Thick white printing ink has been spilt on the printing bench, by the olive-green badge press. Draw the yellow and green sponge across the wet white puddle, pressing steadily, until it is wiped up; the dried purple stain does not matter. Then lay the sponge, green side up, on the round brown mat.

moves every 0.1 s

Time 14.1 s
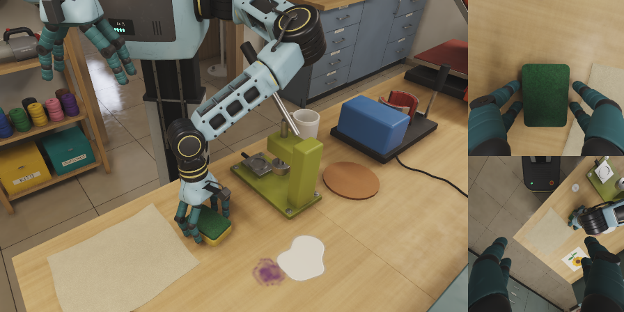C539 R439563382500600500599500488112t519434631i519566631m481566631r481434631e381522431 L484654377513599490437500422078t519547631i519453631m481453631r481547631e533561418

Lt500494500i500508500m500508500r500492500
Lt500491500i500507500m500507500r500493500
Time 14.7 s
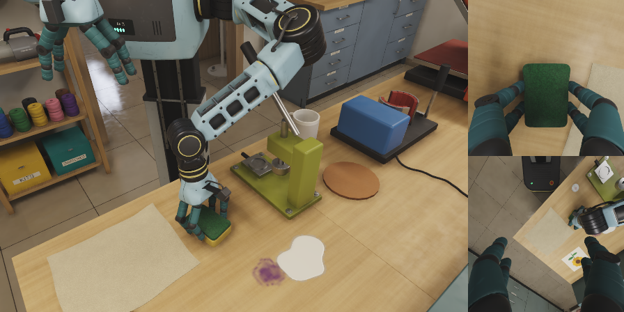C539 R439563382500600500599500488112t519434631i519566631m481566631r481434631e381522431 L484654377513599489437500422057t519537631i519463631m481463631r481537631e533561418

Lt500496500i500506499m500505499r500495499
Lt500493499i500513498m500513498r500487498
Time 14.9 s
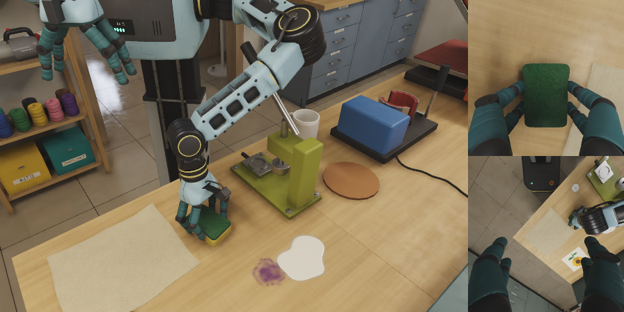C539 R439563382500600500599500488112t519434631i519566631m481566631r481434631e381522431 L484654377513599489437500422056t519536631i519463631m481463631r481537631e533561418

Lt500488498i500520496m500519496r500481496
Lt500488498i500519497m500518497r500481497
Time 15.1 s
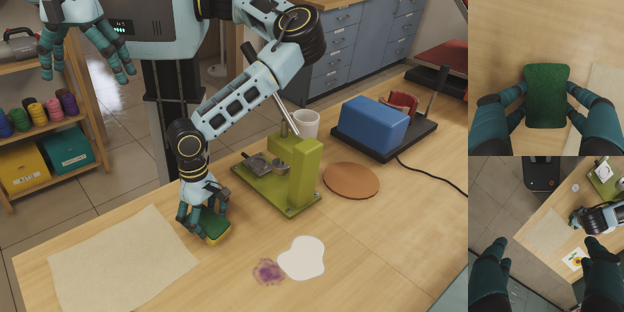C539 R439563382500600500599500488112t519434631i519566631m481566631r481434631e381522431 L484654377513599489437500422048t519533631i519469631m481469631r481532631e533561418

Li500513498m500513498r500487498
Lt500494500i500508499m500509499r500491499
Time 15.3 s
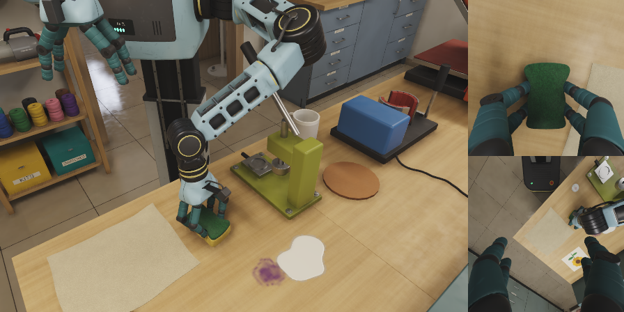C539 R439563382500600500599500488112t519434631i519566631m481566631r481434631e381522431 L484654377513599489437500422039t519529630i519474630m481473630r481528630e533561418

Li500506499m500506499r500494499
Lt500497500i500504500m500504500r500495500
